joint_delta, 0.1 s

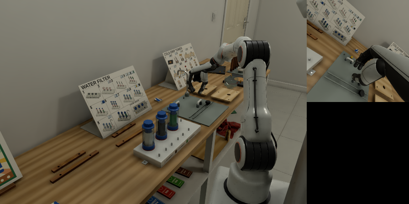R joints 70 25 84 24 64 -94, 405 -565 929, 5 0 -100, 97 -23 5, 25, tips 21 43 177, 34 89 178, 9 89 178, -14 57 94, -30 55 85. Torso joints 386. Base. Camera 121 780 1517, 35 -83 -44, -92 -39 0

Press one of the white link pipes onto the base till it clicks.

R527584402492539458499i500499501m500500500r500500500l501500500 B500500500
